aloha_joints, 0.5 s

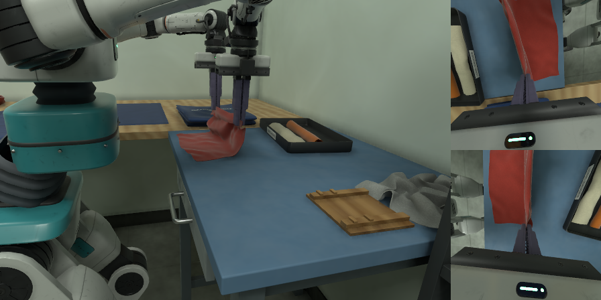R joints 108 13 -101 91 -71 81 -12, 439 3 920, 0 5 -100, 100 -5 0, 3. L joints 108 50 -101 108 -76 87 -37, 434 211 923, 0 -5 -100, -100 7 0, 2. Torso joints 289. Base. Camera 163 -715 1087, 30 90 -31, 95 -31 3
[1.893, 0.872, -1.755, 1.885, -1.325, 1.524, -0.643, 0.02, 1.888, 0.235, -1.757, 1.584, -1.248, 1.410, -0.216, 0.02, 0.289, 0.000, 0.000, 0.000]

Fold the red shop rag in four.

[1.899, 0.848, -1.744, 1.832, -1.313, 1.542, -0.669, 0.02, 1.889, 0.230, -1.752, 1.553, -1.243, 1.423, -0.241, 0.04, 0.289, 0.000, 0.000, 0.000]
